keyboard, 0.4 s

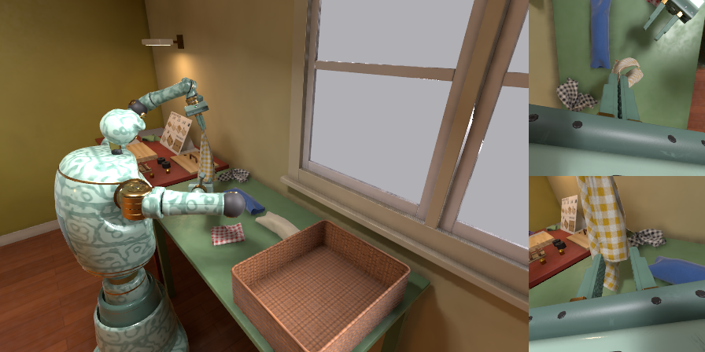R -296 625 1276, 1 4 100, 100 0 -1, 33. L -311 393 1409, 31 93 -19, -88 20 -44, 2. Base. Camera 819, 0 43 90, 100 0 0

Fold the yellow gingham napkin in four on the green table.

R> d28 f4 w4 q11 L> x2
